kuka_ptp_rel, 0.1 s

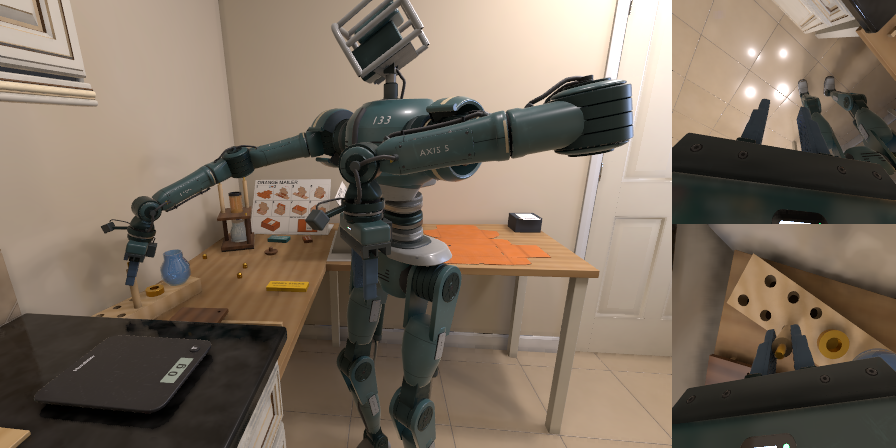R joints 77 35 -102 42 -92 51 27, 661 -394 138, 33 -9 -94, -27 -96 -1, 19. L joints 108 66 -115 123 92 -80 36, 371 272 271, -1 0 -100, -35 -94 0, 37. Torso joints 502. Base. Camera 727 672 536, -58 -77 -28, -79 61 -3

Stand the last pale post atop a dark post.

R: PTP_REL {A1 2.78, A2 1.73, A3 -0.59, A4 3.19, A5 0.11, A6 1.89, A7 0.32}
R: GRIP(0.0)
